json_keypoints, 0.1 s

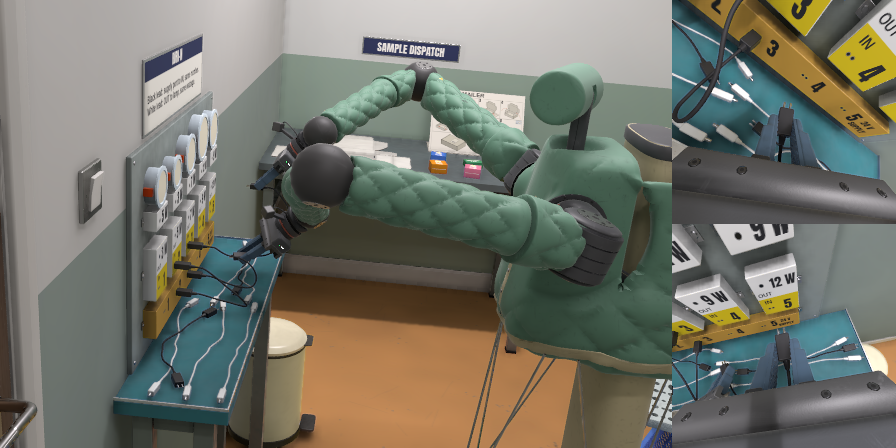R 785 -255 990, 70 -1 -71, -1 -100 0, 17. L 795 -88 852, 77 1 -64, 27 -91 31, 17. Base. Camera 524 1734 1591, 3 -94 -33, -100 -6 8
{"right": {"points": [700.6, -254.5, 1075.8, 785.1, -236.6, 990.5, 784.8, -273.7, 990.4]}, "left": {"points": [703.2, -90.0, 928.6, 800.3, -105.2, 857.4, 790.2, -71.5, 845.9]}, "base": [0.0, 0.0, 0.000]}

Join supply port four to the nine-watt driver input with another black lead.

{"right": {"points": [702.1, -262.7, 1056.9, 786.5, -253.4, 971.6, 786.3, -273.4, 971.5]}, "left": {"points": [725.4, -89.9, 920.9, 819.2, -98.3, 845.9, 817.2, -78.5, 843.9]}}
